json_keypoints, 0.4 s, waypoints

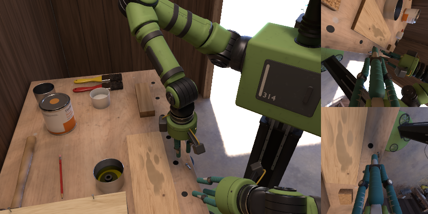R 311 -211 87, -10 -1 -100, -99 -4 10, 26. L 430 -83 130, -20 -76 -62, 44 -63 64, 26. Camera 810 61 712, -63 -45 -63, -57 82 -1
{"right": {"points": [323.2, -209.8, 206.1, 334.1, -210.4, 84.4, 288.6, -212.0, 88.9]}, "left": {"points": [453.9, 8.5, 204.3, 439.5, -97.4, 145.0, 419.5, -68.3, 115.7]}}

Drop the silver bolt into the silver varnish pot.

{"right": {"points": [307.9, -197.6, 178.3, 318.1, -195.6, 56.6, 273.0, -201.1, 61.3]}, "left": {"points": [454.9, 7.8, 203.9, 440.2, -98.0, 144.6, 420.0, -68.9, 115.4]}}
